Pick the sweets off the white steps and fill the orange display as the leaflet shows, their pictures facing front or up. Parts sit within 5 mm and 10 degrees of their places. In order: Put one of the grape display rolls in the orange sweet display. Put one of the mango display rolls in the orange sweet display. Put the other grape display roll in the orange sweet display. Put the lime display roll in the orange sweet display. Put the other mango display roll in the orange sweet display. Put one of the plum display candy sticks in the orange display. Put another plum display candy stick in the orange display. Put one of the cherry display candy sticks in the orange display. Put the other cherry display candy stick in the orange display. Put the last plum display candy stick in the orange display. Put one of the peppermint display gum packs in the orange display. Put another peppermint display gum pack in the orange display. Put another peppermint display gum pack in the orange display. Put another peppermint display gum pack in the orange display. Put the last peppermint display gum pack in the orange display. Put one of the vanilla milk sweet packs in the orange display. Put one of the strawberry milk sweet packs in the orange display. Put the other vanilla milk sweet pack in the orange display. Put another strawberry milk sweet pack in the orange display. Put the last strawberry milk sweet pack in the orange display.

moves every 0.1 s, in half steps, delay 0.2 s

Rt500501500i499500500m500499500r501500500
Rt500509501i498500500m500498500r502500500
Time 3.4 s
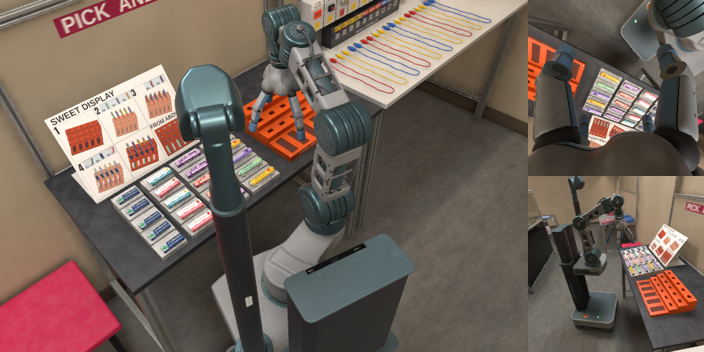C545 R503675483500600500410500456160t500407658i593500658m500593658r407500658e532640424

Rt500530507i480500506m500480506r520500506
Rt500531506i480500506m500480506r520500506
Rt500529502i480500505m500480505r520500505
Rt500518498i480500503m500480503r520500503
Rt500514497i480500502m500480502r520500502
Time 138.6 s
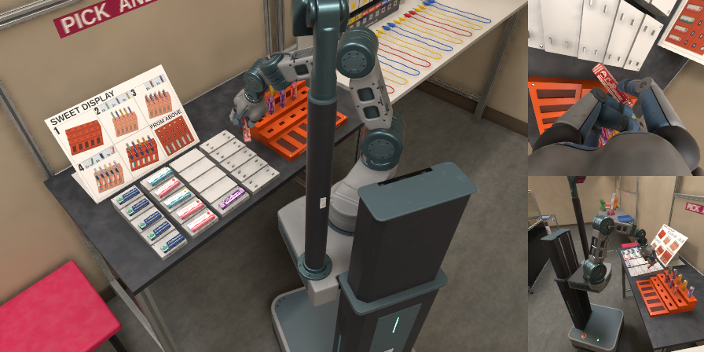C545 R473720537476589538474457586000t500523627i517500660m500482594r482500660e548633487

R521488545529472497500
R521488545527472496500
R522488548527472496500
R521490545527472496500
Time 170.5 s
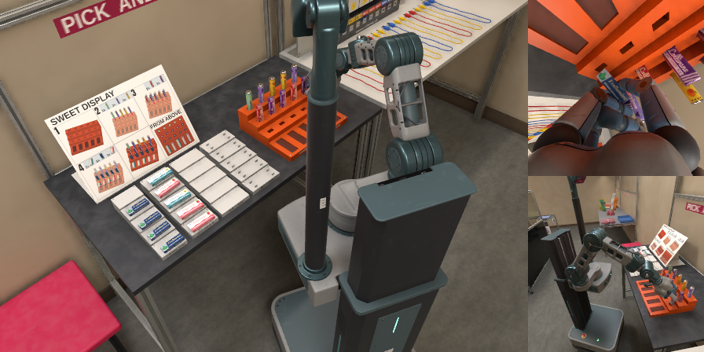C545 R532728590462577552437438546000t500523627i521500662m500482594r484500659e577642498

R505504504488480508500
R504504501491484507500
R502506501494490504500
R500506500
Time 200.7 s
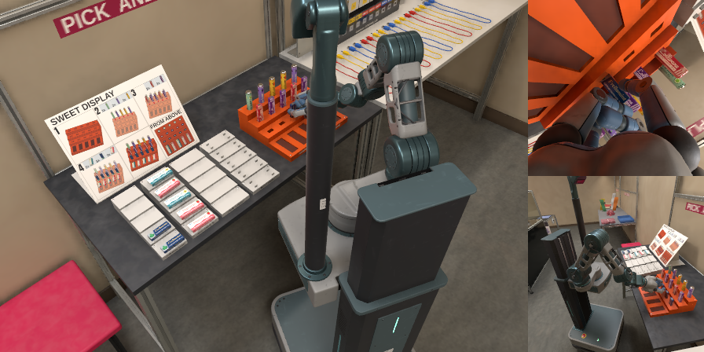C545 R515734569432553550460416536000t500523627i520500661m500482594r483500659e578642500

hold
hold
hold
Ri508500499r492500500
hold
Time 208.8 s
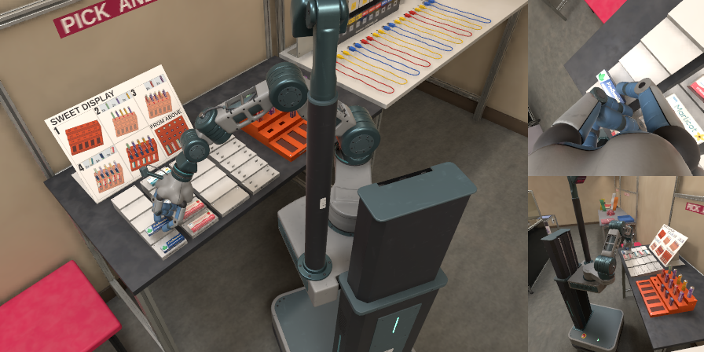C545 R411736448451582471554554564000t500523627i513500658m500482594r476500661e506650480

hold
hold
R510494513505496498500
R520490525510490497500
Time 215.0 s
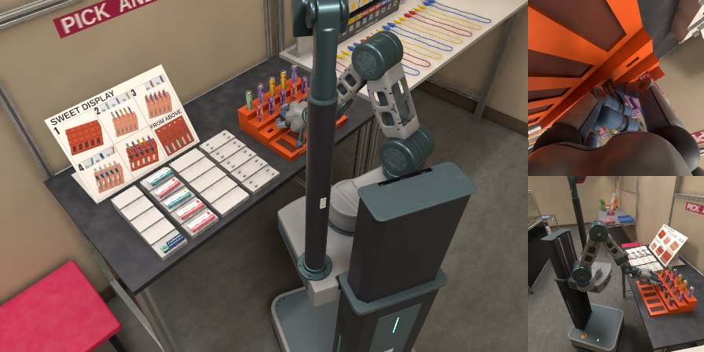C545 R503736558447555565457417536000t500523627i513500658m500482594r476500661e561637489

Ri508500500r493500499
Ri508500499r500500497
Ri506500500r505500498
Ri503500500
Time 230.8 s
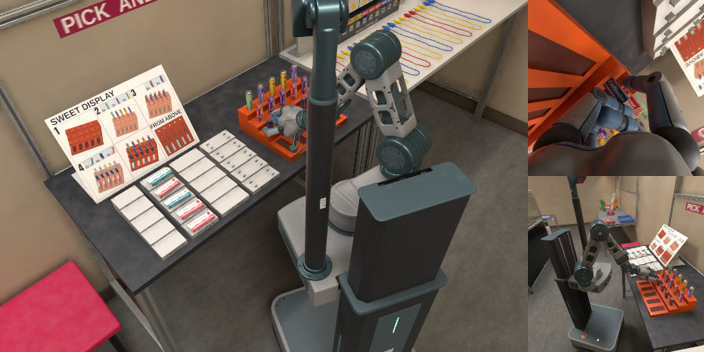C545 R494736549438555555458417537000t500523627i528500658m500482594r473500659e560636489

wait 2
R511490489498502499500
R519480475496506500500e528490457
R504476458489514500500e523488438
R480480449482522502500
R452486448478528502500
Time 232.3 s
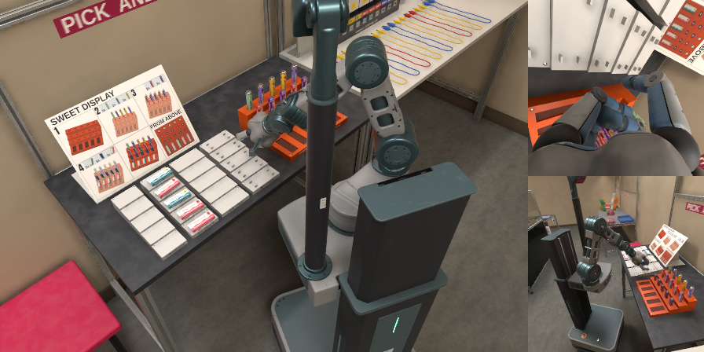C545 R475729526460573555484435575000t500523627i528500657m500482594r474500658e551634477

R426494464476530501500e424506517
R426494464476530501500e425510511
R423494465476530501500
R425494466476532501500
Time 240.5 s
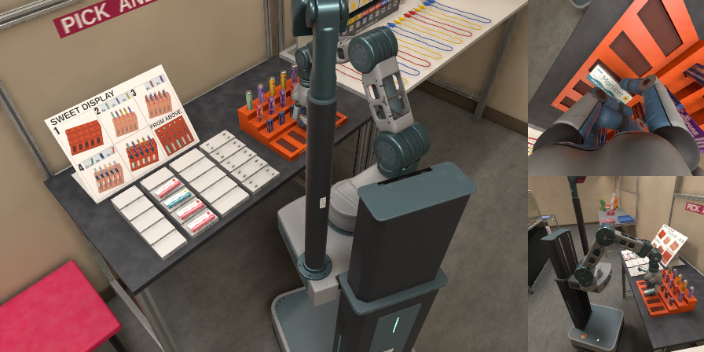C545 R524739558498600506432494573000t500523627i522500660m500482594r478500660e561640500

R498502499
hold
hold
hold
hold
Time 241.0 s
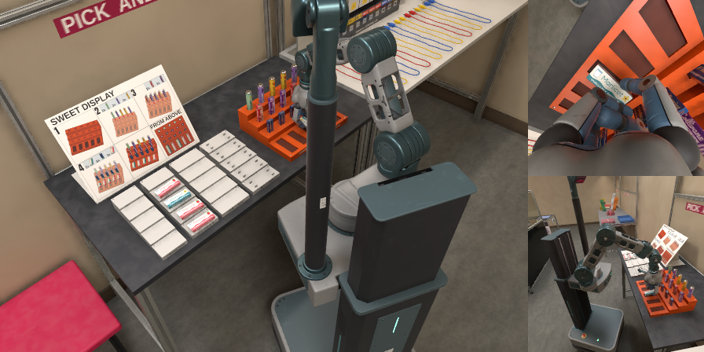C545 R524740558498600507432494573000t500523627i522500660m500482594r478500660e560640501

R503502499503498503500
R503502497507498505500
R504502495507498505500
R503504497505500504500
R503506499503500503500
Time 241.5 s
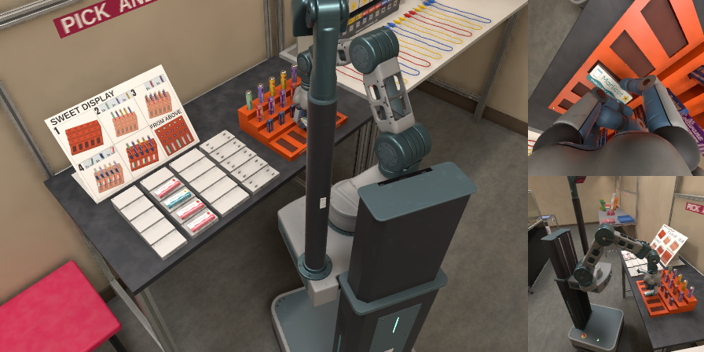C545 R525740558496599510432490573000t500523627i522500660m500482594r478500660e562640500

R501506498
R500504496
R500502494
R503502497493498508500
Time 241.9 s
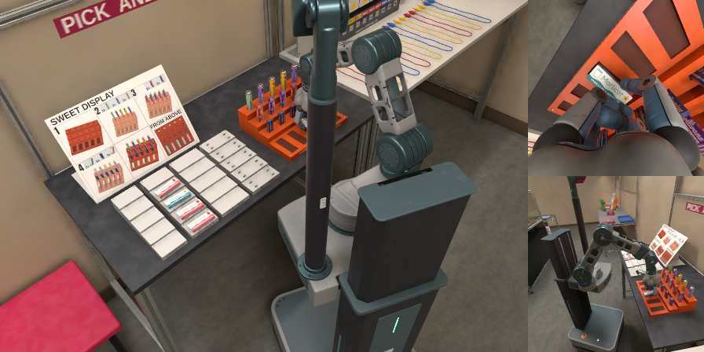C545 R525741558494599511432488572000t500523627i522500660m500482594r478500660e563639499

R504504500489496513500
R505506504486498507500
R500508504489500500500
hold
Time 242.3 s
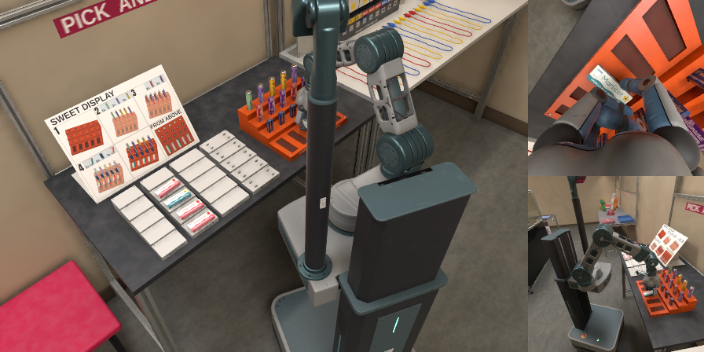C545 R525742557489599506432488572000t500523627i522500660m500482594r478500660e564640500

R500502500499500497500
hold
R500500500
hold
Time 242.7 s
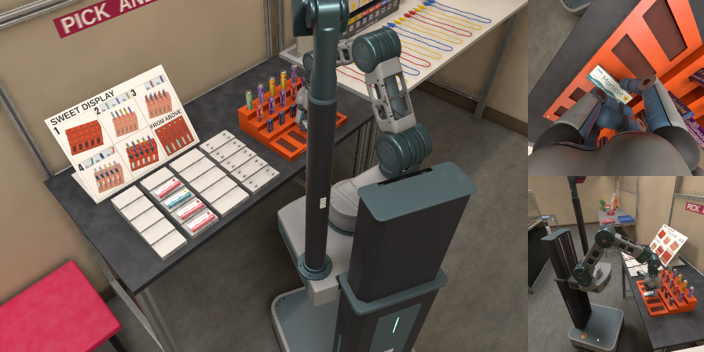C545 R525743558490599503431491572000t500523627i522500660m500482594r478500660e564641503

Ri508500500r496500500
Ri509500500r494500500
Ri508500499r492500500
Ri506500499r495500500
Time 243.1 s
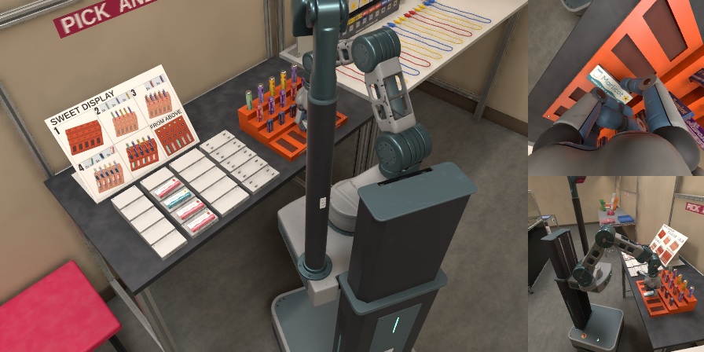C545 R525743558490600503431491572000t500523627i524500660m500482594r477500660e563641503

Ri500500499r500500499
Ri498500499
Rr502500498
hold
hold
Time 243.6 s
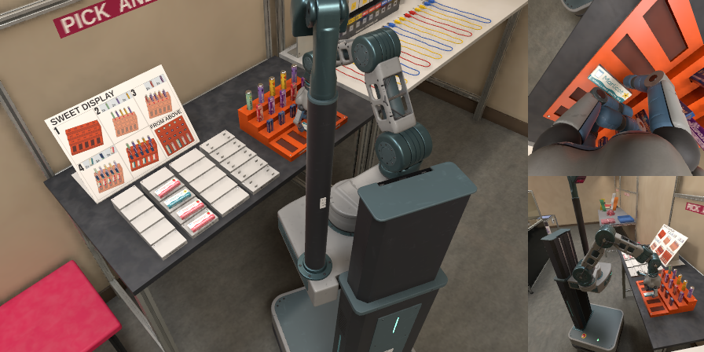C545 R525743558490600503431491572000t500523627i529500658m500482594r473500659e563641503

hold
R498480499
R493460495499504502500
R471452482497516501500
R445456465496526500500
R420466453496532499500
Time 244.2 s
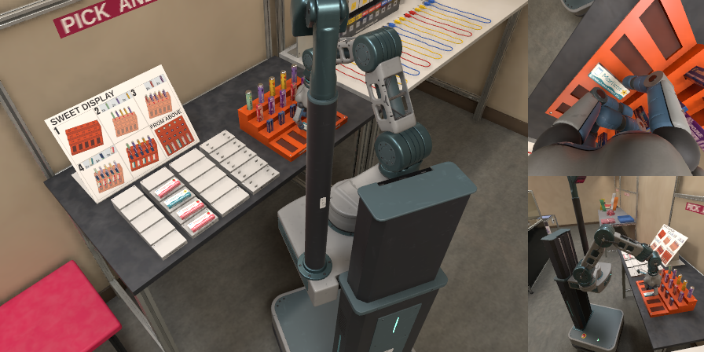C545 R525739557490599503432491573000t500523627i529500658m500482594r474500657e564640501

R410474445496534500500
R407480441496534500500
R407484441496534500500
R405488441497534501500e459504490
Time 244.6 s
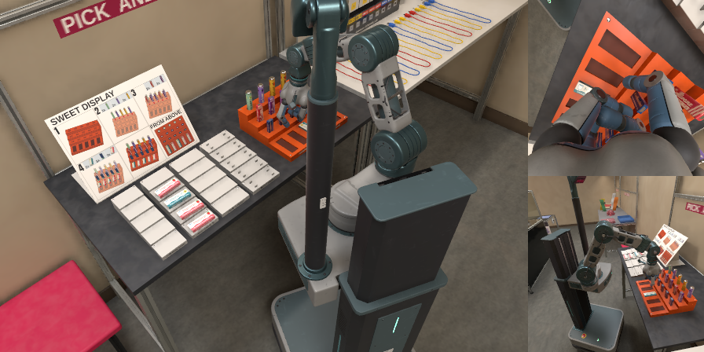C545 R510731548490600503449493586000t500523627i529500658m500482594r474500657e559637497

R404490443497536501500e459508490
R407492441497536503500
R404494443495534502500
R403496442495534502500
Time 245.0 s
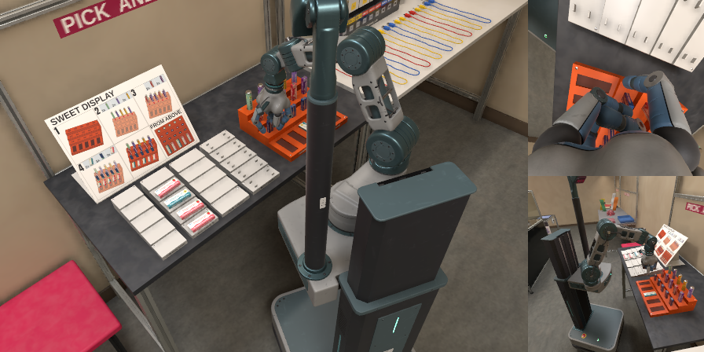C545 R491729536491600503472495596000t500523627i529500658m500482594r474500657e551637495

R404500443496536500500
R407502441497536501500
R405502441497534501500
R405502441497534503500
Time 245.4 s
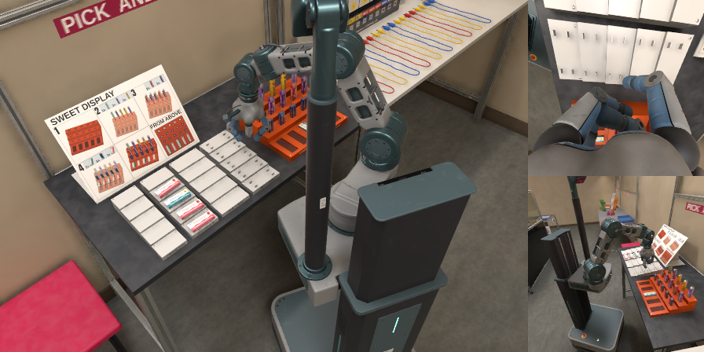C545 R471728524491600502497498600000t500523627i529500658m500482594r474500657e539639495

R405502441497536503500
R406500443497536503500e431528490
R405498441497534501500
R405498441497534501500
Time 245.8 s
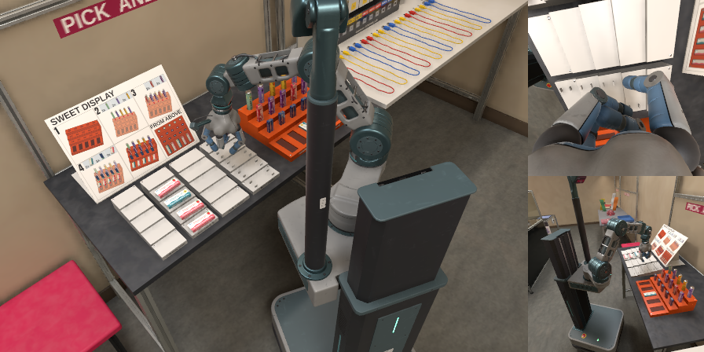C545 R452728512491600502523500597000t500523627i529500658m500482594r474500657e524642494

R405498441497534503500
R406496443497536503500
R408494444497534503500
R414498446497532501500
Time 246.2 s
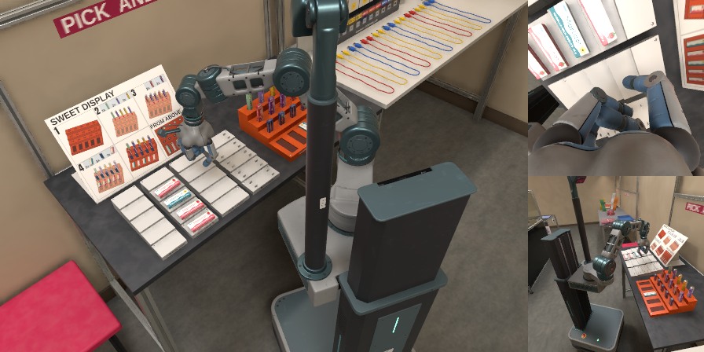C545 R432728499491600502546502589000t500523627i529500658m500482594r474500657e508648491

R428506454497526501500
R457516472499518502500
R482522491499510502500
R496518499
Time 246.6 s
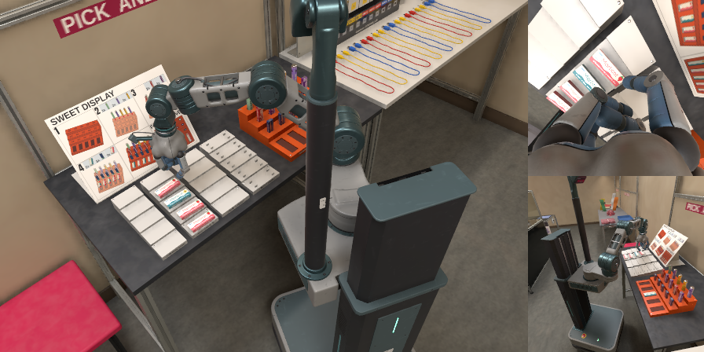C545 R414728488491600502565504576000t500523627i529500658m500482594r474500657e492653487

R500510500
hold
hold
hold
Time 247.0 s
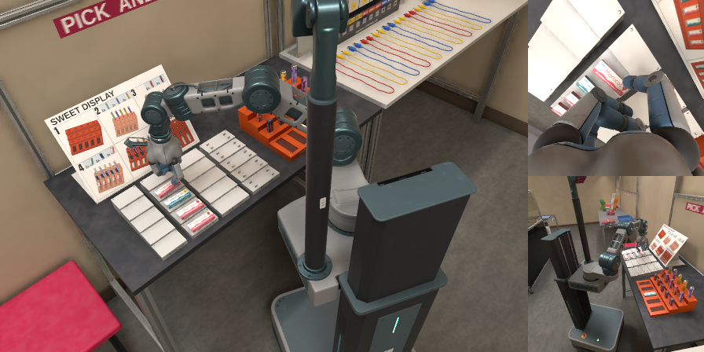C545 R412731487491600502568505573000t500523627i529500658m500482594r474500657e489655486

R500500500
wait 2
R497520501
R497540501e493522501
R499546502
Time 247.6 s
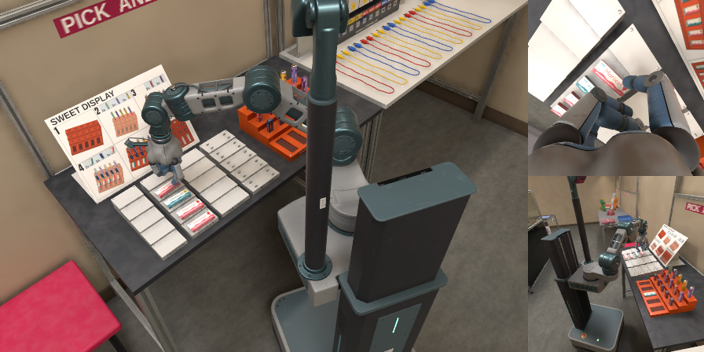C545 R412731487491600502568505573000t500523627i529500658m500482594r474500657e489655486

R500538500
R501522498
hold
hold
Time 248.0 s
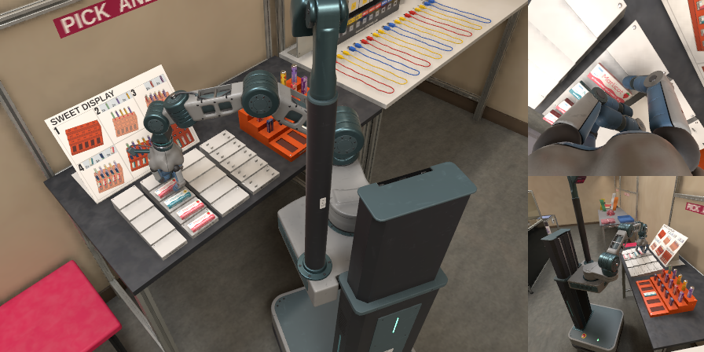C545 R412739487491600502568505573000t500523627i529500658m500482594r474500657e488659486

Ri501500499
hold
Ri491500500r508500500
Ri492500501
Ri492500501
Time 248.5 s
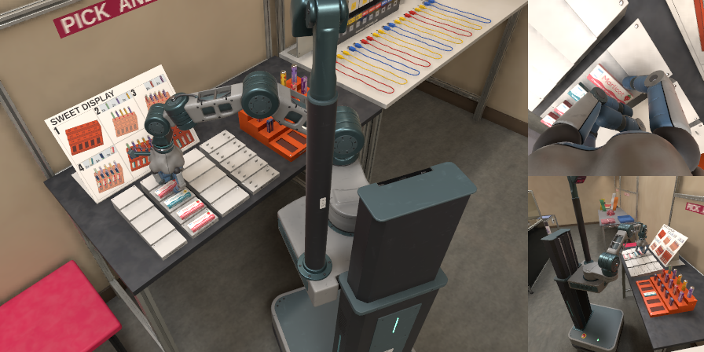C545 R412741487491600502568505573000t500523627i528500657m500482594r474500657e488659486

Ri491500499r510500499
Ri489500498
Ri487500496r512500497
R499504502i485500494r515500494
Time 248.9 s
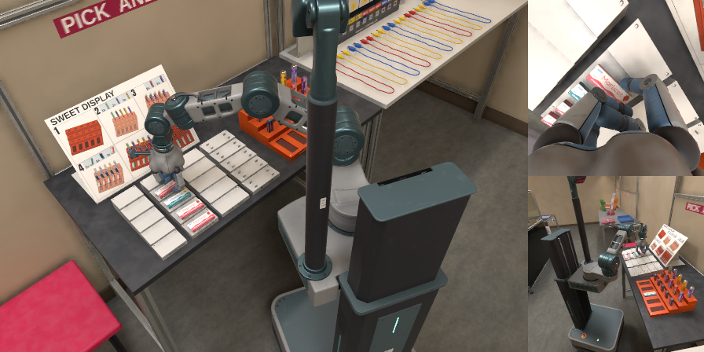C545 R412740487491600502568505573000t500523627i523500659m500482594r478500660e488659486

Ri482500492r518500492
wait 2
R499488502
R499470502
R500454500
R501450498
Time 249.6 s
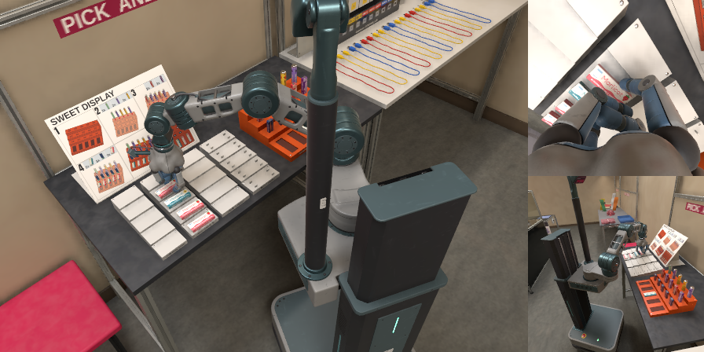C545 R412739487491600502568505573000t500523627i522500660m500482594r478500660e488659486

R500468500
R500488500
hold
hold
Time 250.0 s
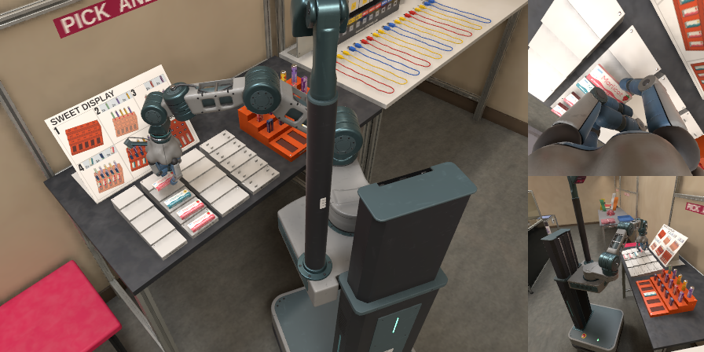C545 R412731487491600502568505573000t500523627i522500660m500482594r478500660e489656486

R516496504500494500500
R534494511501486498500
R560496522501478498500
R578500527503470499500
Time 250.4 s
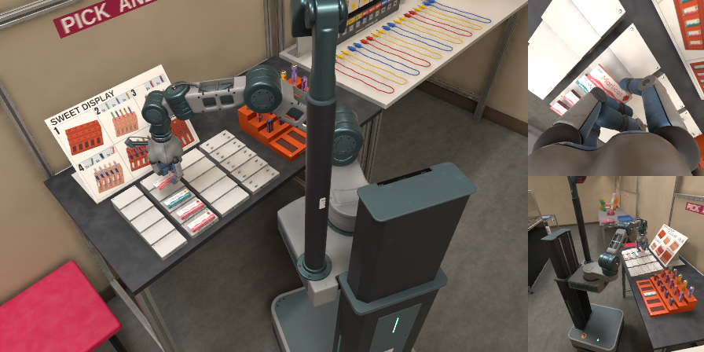C545 R414730488491600502566505575000t500523627i522500660m500482594r478500660e490655486

R590502534503466497500
R595502536503464497500
R596504540504462495500e581478508
R597504543504462495500
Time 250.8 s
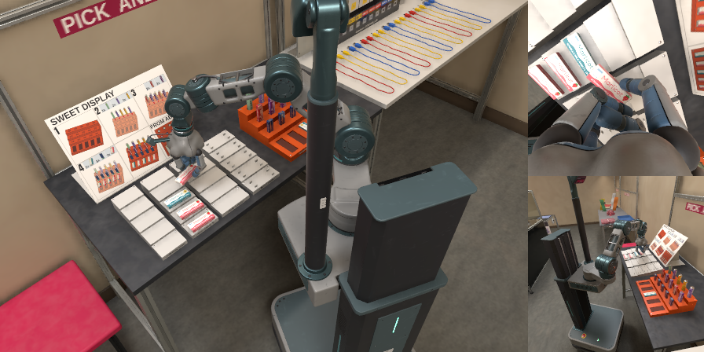C545 R430730494491600502549502587000t500523627i522500660m500482594r478500660e503649488

R597504543502462494500
R594504544501462496500
R593504548503462497500
R592504550504462495500
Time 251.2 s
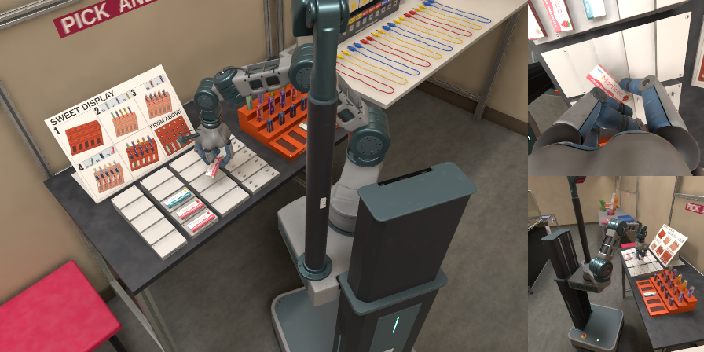C545 R450731502493600503523499597000t500523627i522500660m500482594r478500660e520644490

R591504553504464495500
R590504555504464495500
R590504555504462495500
R590504555502462494500
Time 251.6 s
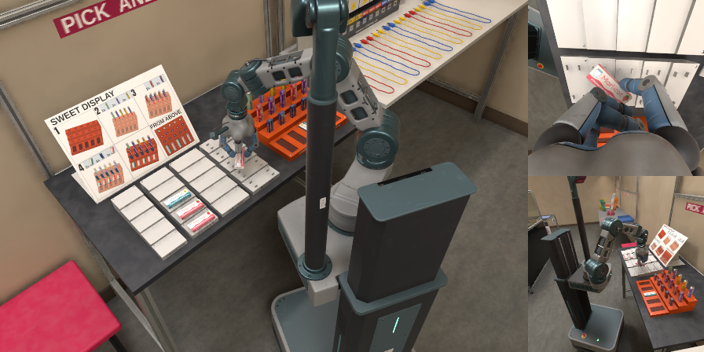C545 R469732513494600504496496600000t500523627i522500660m500482594r478500660e534639491

R587504558501462496500
R586504560503462497500
R585504562506462496500
R582506565504462495500
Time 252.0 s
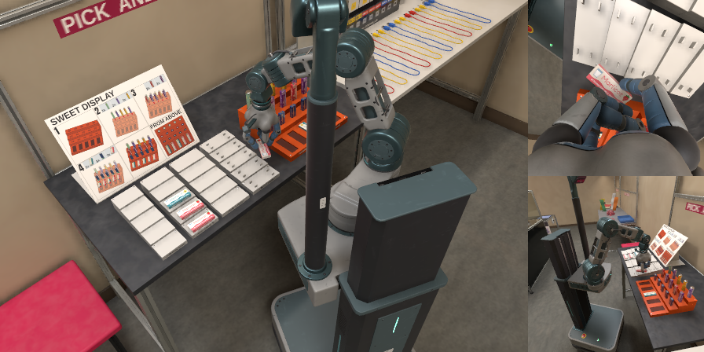C545 R487733525495600504469495595000t500523627i522500660m500482594r478500660e546636492

R578506568504462495500e530506510
R575506571503464497500e530508512
R567508565503466497500e525508514
R553512556503472497500
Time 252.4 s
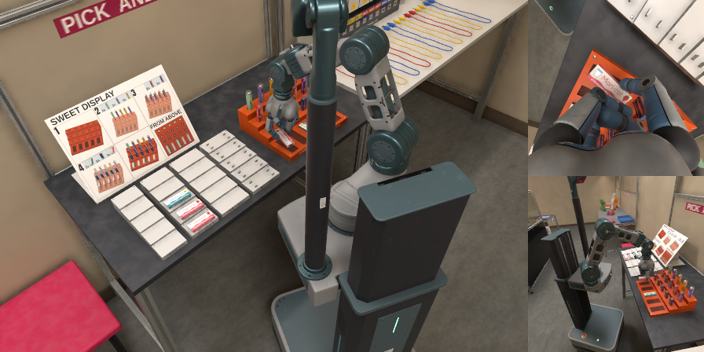C545 R504734539496600506444493583000t500523627i522500660m500482594r478500660e554635493

R532520534503482497500
R514524514503492499500
R504520501
R502512501
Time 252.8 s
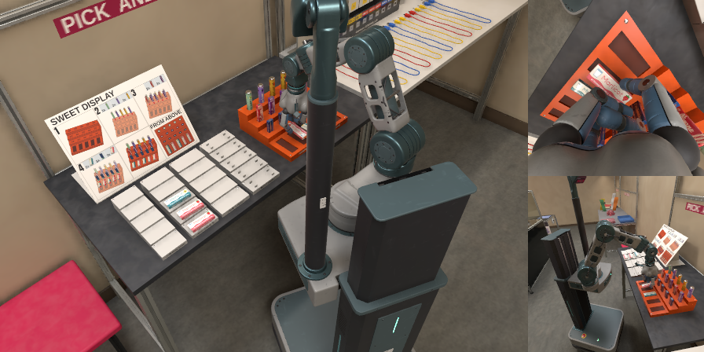C545 R513738548496600507431493572000t500523627i522500660m500482594r478500660e558637497

hold
hold
hold
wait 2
R501502498502500501500
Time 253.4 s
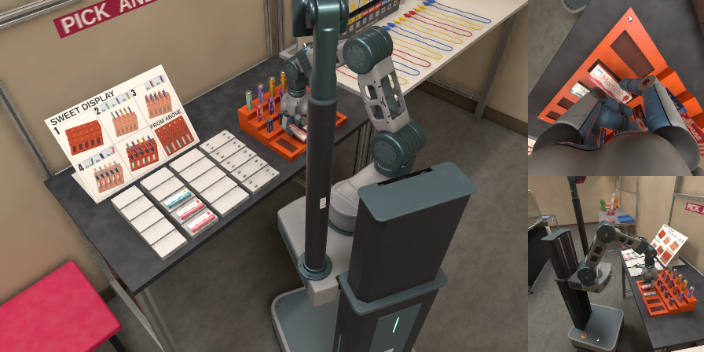C545 R514740549496600508431492572000t500523627i522500660m500482594r478500660e557638497

R501504496505500504500
R503504497505500504500
R503504497505500504500
R501504498
R501504498
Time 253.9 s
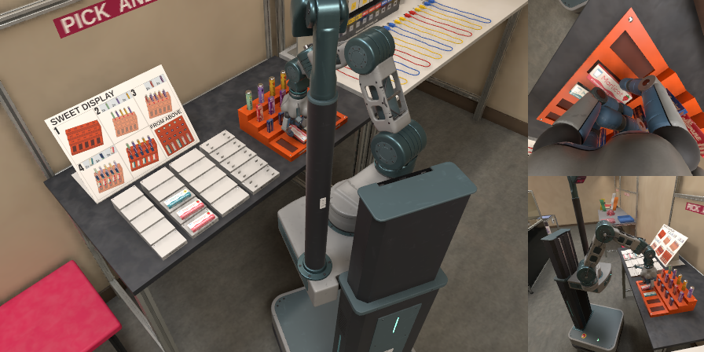C545 R514740548495599510431489571000t500523627i522500660m500482594r478500660e558637496

R500504496
R500504494
R501502496493498506500
R504502501487498512500
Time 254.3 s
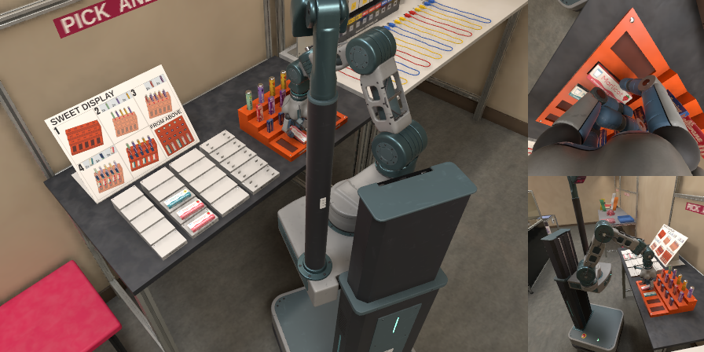C545 R514741548494599511431488571000t500523627i522500660m500482594r478500660e559637495

R505506504486498507500
R501508503489500500500
R497506501
hold
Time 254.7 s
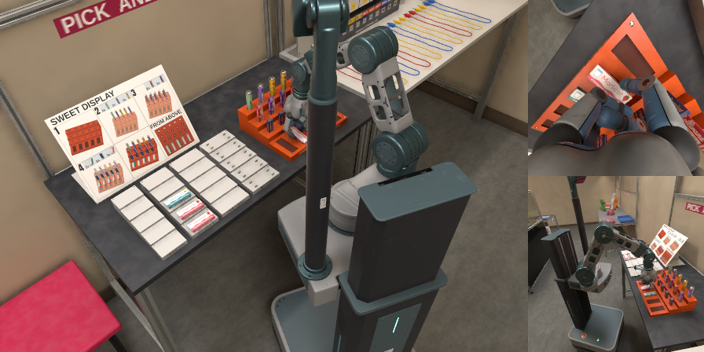C545 R515742548489599505431489571000t500523627i522500660m500482594r478500660e560638498

hold
Ri503500500r497500500
Ri505500500r495500500
Ri506500500r493500500
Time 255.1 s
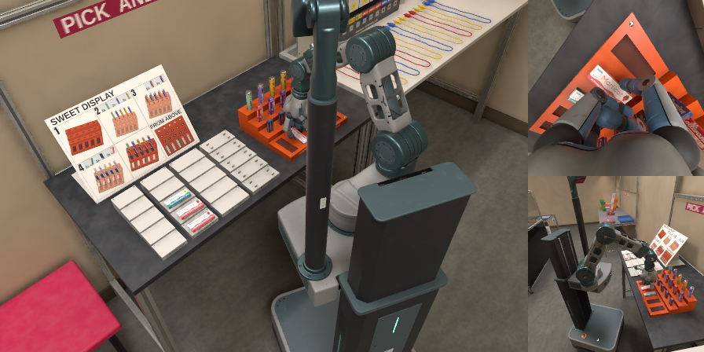C545 R514743548490599502431491572000t500523627i522500660m500482594r478500660e559639499

Ri505500500r494500500
Ri500500501r496500501
Ri497500500r499500501
Rr503500502
